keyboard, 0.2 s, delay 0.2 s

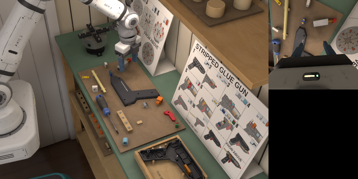R -24 944 1135, 0 100 0, 64 0 77, 71. Base. Camera 1035, 0 69 72, 100 0 0

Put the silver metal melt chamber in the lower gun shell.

> a6 f12 w15 q1
